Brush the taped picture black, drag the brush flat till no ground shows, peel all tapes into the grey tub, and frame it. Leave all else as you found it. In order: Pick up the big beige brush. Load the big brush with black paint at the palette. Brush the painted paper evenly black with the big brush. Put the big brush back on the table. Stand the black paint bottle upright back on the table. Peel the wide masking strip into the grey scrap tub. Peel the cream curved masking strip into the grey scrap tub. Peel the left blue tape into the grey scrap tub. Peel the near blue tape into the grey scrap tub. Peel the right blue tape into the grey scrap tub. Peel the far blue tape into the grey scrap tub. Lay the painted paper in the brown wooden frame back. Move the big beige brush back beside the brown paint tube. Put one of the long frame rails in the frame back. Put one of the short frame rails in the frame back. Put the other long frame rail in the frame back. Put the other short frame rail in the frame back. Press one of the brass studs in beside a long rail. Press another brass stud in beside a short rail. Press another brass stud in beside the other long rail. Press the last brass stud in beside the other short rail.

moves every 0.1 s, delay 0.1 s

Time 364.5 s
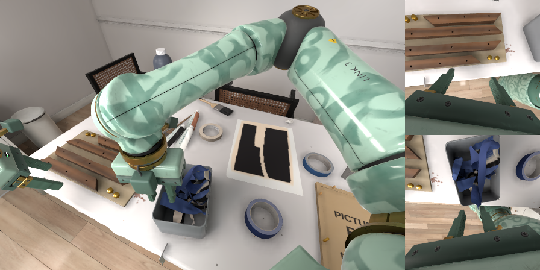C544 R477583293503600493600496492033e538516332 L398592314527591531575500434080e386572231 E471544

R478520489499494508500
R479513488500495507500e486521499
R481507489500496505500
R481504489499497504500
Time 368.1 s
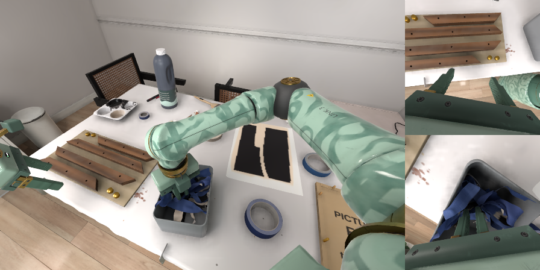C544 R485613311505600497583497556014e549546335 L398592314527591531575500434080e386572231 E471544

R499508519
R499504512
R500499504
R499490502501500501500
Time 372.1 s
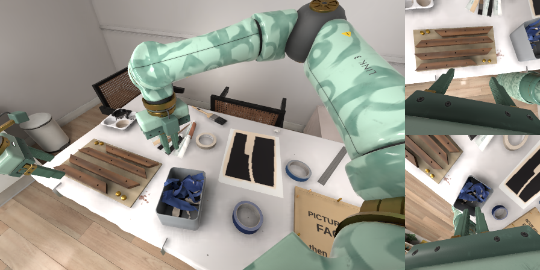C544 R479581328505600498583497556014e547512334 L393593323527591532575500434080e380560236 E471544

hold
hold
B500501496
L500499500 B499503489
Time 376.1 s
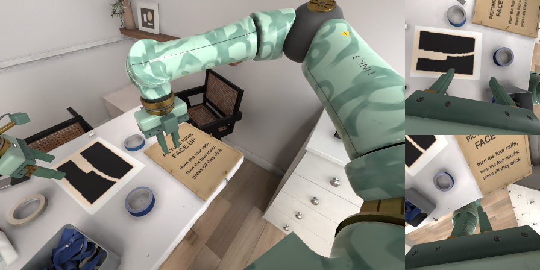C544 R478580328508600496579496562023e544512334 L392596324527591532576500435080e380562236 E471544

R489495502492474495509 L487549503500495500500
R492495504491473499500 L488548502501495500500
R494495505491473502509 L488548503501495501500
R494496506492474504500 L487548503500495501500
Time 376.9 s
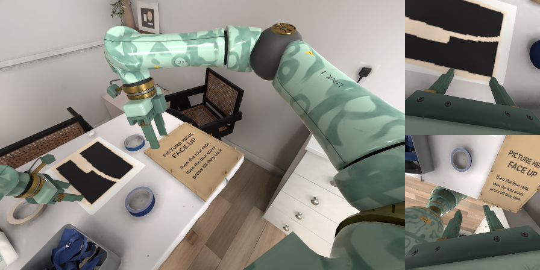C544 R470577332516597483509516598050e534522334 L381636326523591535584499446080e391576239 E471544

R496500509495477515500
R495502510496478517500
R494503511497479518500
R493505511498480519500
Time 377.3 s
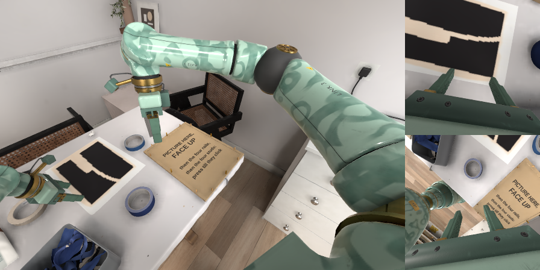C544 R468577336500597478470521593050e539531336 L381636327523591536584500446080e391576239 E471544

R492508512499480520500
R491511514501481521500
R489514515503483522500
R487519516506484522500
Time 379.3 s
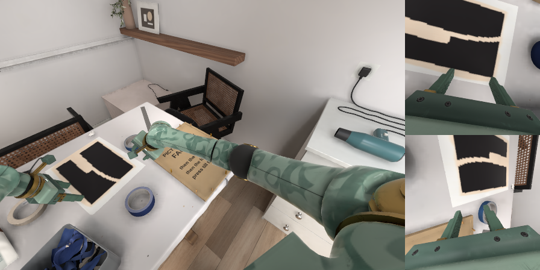C544 R432632365441577526430436531050e528582318 L381636327523591536584500446080e391576239 E471544

L502525502
L502524502
L500516500
L500508499
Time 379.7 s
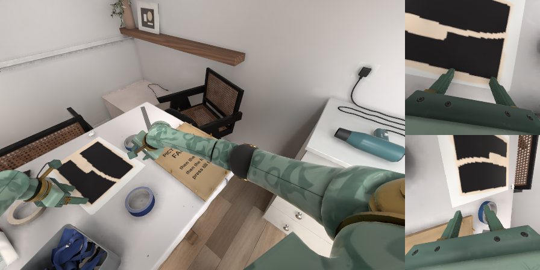C544 R432632365441577526430436531050e528581317 L382644328523591536584500446080e394578242 E471544

L500505498500500501497
L500505498499500501490
hold
L500505499500500501509
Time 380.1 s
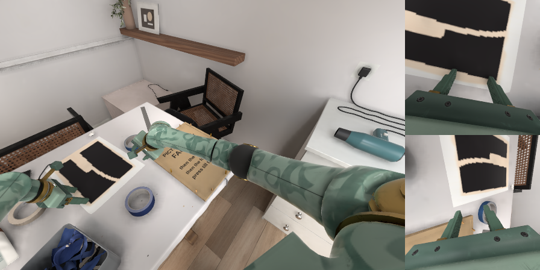C544 R432632365441577526430436531050e528582318 L381645328523590536585500447071e395578243 E471544

hold
hold
hold
L510504497500498501500
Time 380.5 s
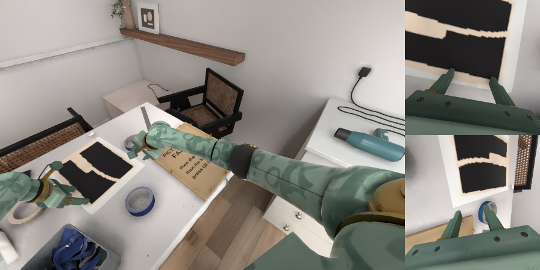C544 R432632365441577526430436531050e528582318 L381645328523590536585500447080e395578243 E471544

L521504495500495501500
R500499500 L525503495500493501500
L526503495500493500500
L526502495500494500500
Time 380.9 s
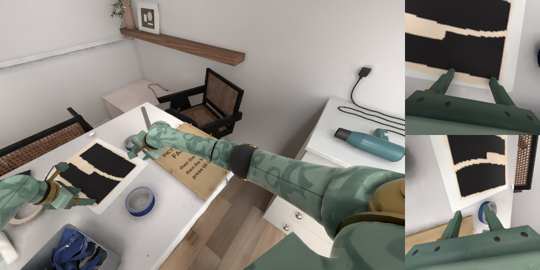C544 R432632365441577526430436531050e528581318 L388645327520591537588500452080e393581237 E471544

L524502495500494501500
L515501496
L506502498500499500500
hold
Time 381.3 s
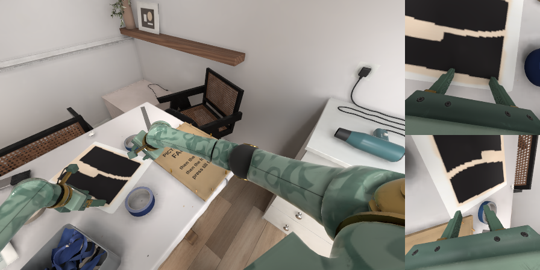C544 R432632365441577526430436531050e528581318 L397645325517591538591500460080e393584232 E471544

hold
R498515503500498500500
R495530505500496500500
R496528503500497500500
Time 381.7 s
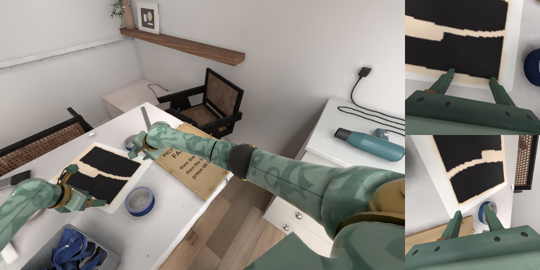C544 R431635366441577525429436530050e526581317 L397645325517591538592500460080e393584232 E471544

R499519501
R501510501
hold
hold
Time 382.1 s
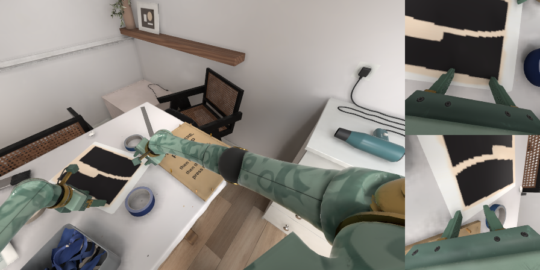C544 R430644367440577523429436528050e520581315 L397645325517591538592500460080e393584232 E471544

L503501504
L505501509
L505501512
R501499498 L505501511
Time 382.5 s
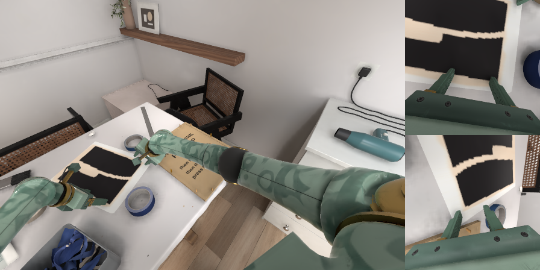C544 R431644367440577523429436528049e520581315 L398645326517591538591499459080e394584234 E471544

R502492491501499502500 L504501507
R504484484501500503500 L502501503
R508488475502500505500
R509495469502500506500
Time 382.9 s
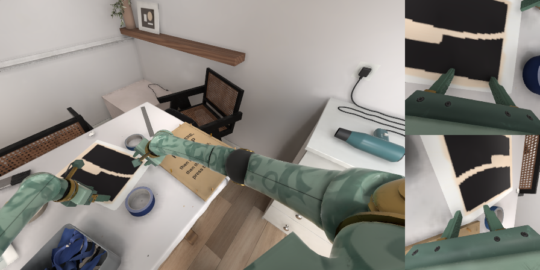C544 R432640363438575524430434527050e527584315 L399645329518591538591499459080e396584237 E471544

R509498467502500507500
R509498469502500507500
R506499480
hold
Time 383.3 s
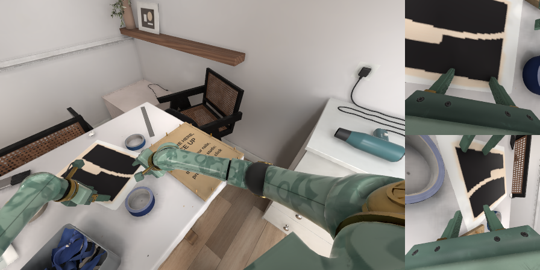C544 R436638349431568527437426525050e541593311 L399645329518591538591499459080e396584237 E471544

hold
hold
R500499500
hold
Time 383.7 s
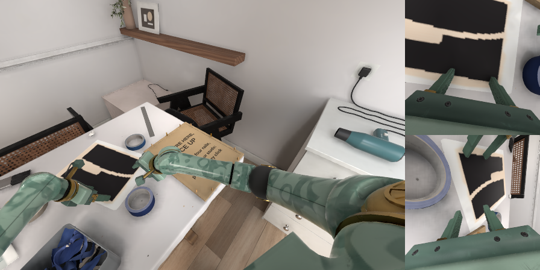C544 R436638348431567527438426524050e542594310 L399645329518591538591500459080e396584237 E471544

R498500507500500499500 L501502500
R495501521499500496500 L500503500
R492502530498499494500 L500504500
R491502533497499494500
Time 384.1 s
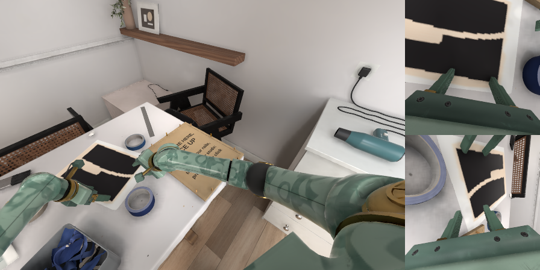C544 R434639354433570526435429525050e536589314 L399645329518591538591499459080e396584237 E471544

R493503531497500494500
R494506526498500495500
R496509517499500497500
R498513507
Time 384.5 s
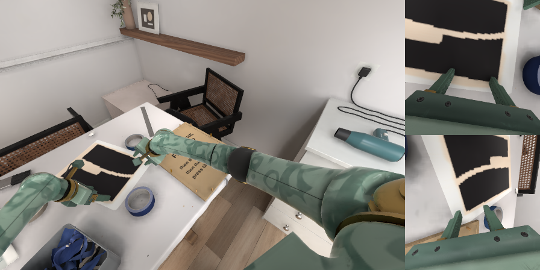C544 R431640365439576523429435527050e525582316 L399645329518591538591499459080e396584237 E471544

R500511502
R501506500501501499500
R501504500
hold
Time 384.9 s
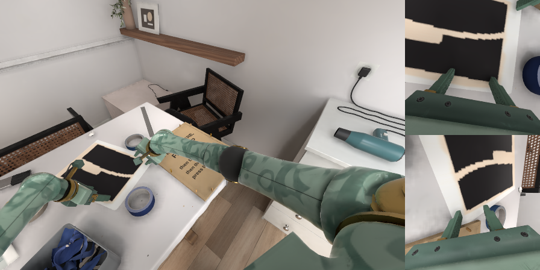C544 R431644367440576523429435527049e521580315 L399645330518591538591499459080e396584238 E471544

hold
R499504496 L501504502
R497504491 L501504503
R496504488 L502504503
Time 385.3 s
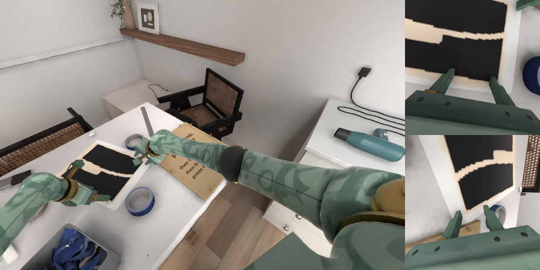C544 R431644367440576524428436527049e521581315 L399645330518591538591499459080e396584238 E471544

R496504488 L502504504
R498504492
hold
hold
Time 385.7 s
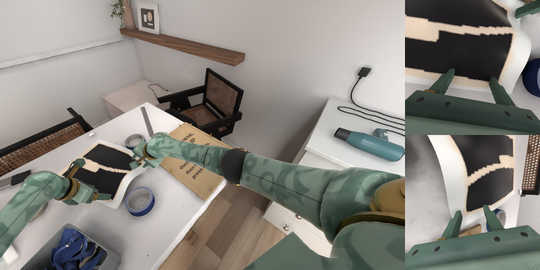C544 R429644363440576524428435527049e522582315 L399645331518591538591499459080e396584239 E471544

hold
hold
R500503499
R500501499
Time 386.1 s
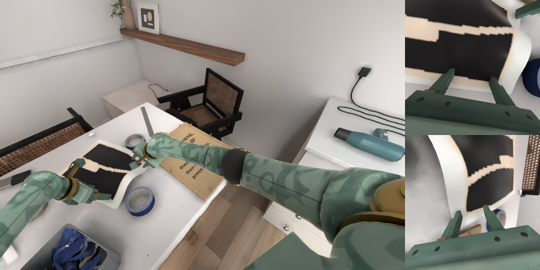C544 R429644363440576524428435527049e522582315 L399645331518591538591499459080e396584239 E471544

R501493498
R502486495500500501500
R507488484501500504500
R511494471502499507500
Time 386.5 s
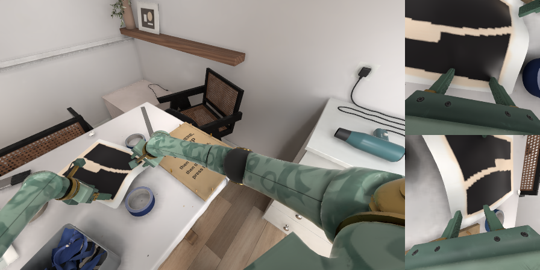C544 R430640361439576524429434527050e529585316 L399645331518591538591499459080e397584239 E471544

R514497464503499508500
R513498466503500508500
R507499479
R502500493500500502500
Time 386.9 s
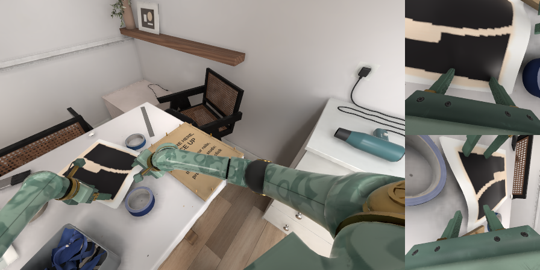C544 R435638348432568527436427524050e541592312 L399645331518591538591499459080e396584239 E471544

R500500499
hold
R499501500
R491505503
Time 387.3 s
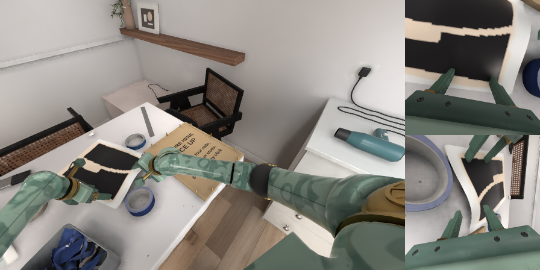C544 R436638346431567527437426524050e543594311 L399645331518591538591499459080e396584239 E471544

R482509506
R478507508
R479502509500500500484
R490501505
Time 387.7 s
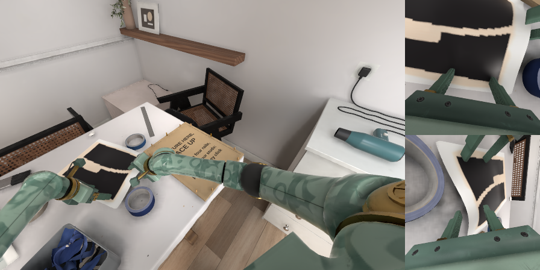C544 R429641349431567526437426523050e535592311 L399645331518591538591499459080e397584239 E471544

R502503500500500500478
R506503498
R506503498500500500484
R506503498
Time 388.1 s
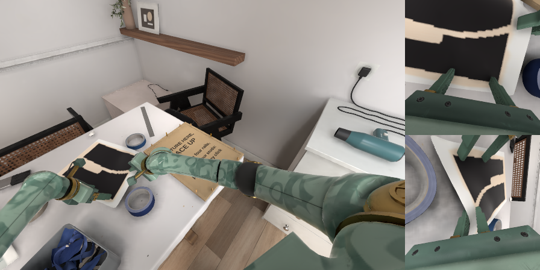C544 R428642349430567526437426523016e532591311 L399645331518591538591499459080e396584239 E471544

R506503498
R505502498
hold
hold
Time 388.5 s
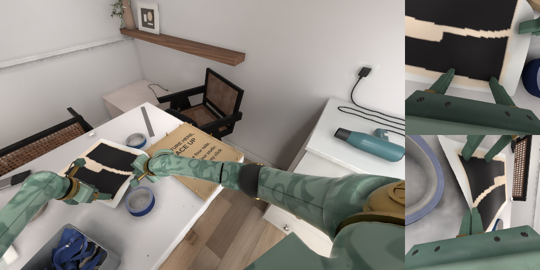C544 R430643348430567526438425523002e535592310 L400645331518591539591499459080e397584239 E471544

hold
hold
hold
hold
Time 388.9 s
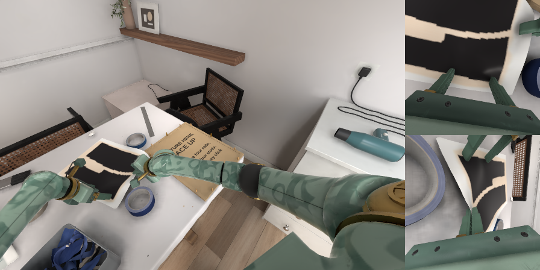C544 R430643348430567526438425523002e535592310 L400645331518590539591499459080e397584239 E471544

L498488494500499501500
R501497501 L496472488500498501500
R498479501499500498500 L494466481
R495460501498500495500 L492469473500498500500
